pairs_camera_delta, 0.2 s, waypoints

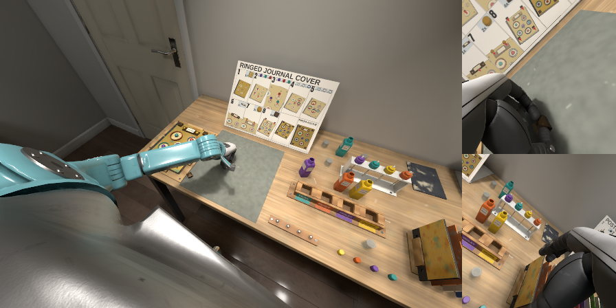R 446 201 312, 0 63 78, 56 -64 52, 96, tips 15 -12 123, 21 106 124, 4 106 125. L -9 38 740, 0 63 78, -45 69 -56, 7, tips 18 -31 107, 18 -61 108, 7 -44 66. Base. Head 34 51. Camera 598, 0 -63 -78

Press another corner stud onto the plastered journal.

R: position x=+0 y=+0 z=+0 rotation rx=+0.1 ry=+0.0 rz=+0.0 | L: position x=+0 y=-3 z=-4 grip=-7 thumb thumb_x=+1 thumb_y=-17 thumb_z=-8 index index_x=+4 index_y=+17 index_z=-10 middle middle_x=+0 middle_y=+0 middle_z=-2
